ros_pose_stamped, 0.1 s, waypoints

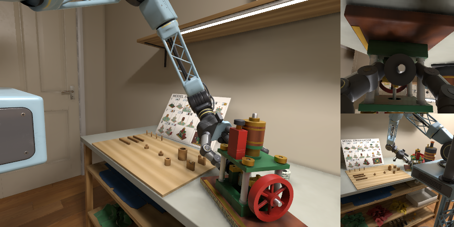R 611 -165 882, -39 -68 -62, 87 -50 0, 39, tips 0 -29 175, 30 126 156, 0 33 183, -30 126 156. Camera 132 -349 1096, 73 67 -15, 68 -73 5
pose: {position: {x: 0.6114, y: -0.1649, z: 0.8819}, orientation: {x: 0.777, y: 0.452, z: -0.379, w: 0.219}}
gripper: {position: 0.0392}
thumb: {thumb_x: 0.0000, thumb_y: -0.0291, thumb_z: 0.1751}
index: {index_x: 0.0303, index_y: 0.1260, index_z: 0.1555}
middle: {middle_x: 0.0000, middle_y: 0.0334, middle_z: 0.1834}
ring: {ring_x: -0.0303, ring_y: 0.1259, ring_z: 0.1558}

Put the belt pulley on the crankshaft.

pose: {position: {x: 0.6125, y: -0.1634, z: 0.8813}, orientation: {x: 0.780, y: 0.448, z: -0.381, w: 0.215}}
gripper: {position: 0.0253}
thumb: {thumb_x: 0.0000, thumb_y: -0.0167, thumb_z: 0.1715}
index: {index_x: 0.0303, index_y: 0.1259, index_z: 0.1556}
middle: {middle_x: 0.0000, middle_y: 0.0135, middle_z: 0.1783}
ring: {ring_x: -0.0303, ring_y: 0.1260, ring_z: 0.1563}
